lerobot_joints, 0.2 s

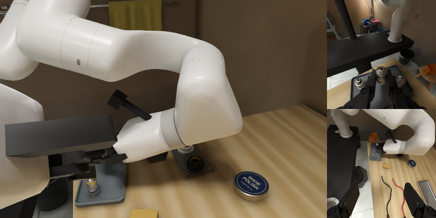R joints 10 -50 -20 147 32 75 -100, 338 -249 289, 17 71 -69, 98 -9 15, 89. L joints 57 66 -45 54 34 140 172, 380 42 86, -82 40 -40, 43 90 1, 23. Camera 415 -402 409, 18 86 -48, 97 -22 -4
{"right_j1.pos": 9.6, "right_j2.pos": -49.9, "right_j3.pos": -20.0, "right_j4.pos": 147.0, "right_j5.pos": 32.0, "right_j6.pos": 75.4, "right_j7.pos": -99.7, "right_grip.pos": 100, "left_j1.pos": 56.8, "left_j2.pos": 65.6, "left_j3.pos": -45.1, "left_j4.pos": 54.0, "left_j5.pos": 34.1, "left_j6.pos": 139.6, "left_j7.pos": 172.0, "left_grip.pos": 26}

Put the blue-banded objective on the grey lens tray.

{"right_j1.pos": 9.6, "right_j2.pos": -49.9, "right_j3.pos": -20.1, "right_j4.pos": 147.0, "right_j5.pos": 32.0, "right_j6.pos": 75.4, "right_j7.pos": -99.7, "right_grip.pos": 100, "left_j1.pos": 56.3, "left_j2.pos": 66.6, "left_j3.pos": -44.2, "left_j4.pos": 53.2, "left_j5.pos": 34.0, "left_j6.pos": 141.2, "left_j7.pos": 171.7, "left_grip.pos": 0}
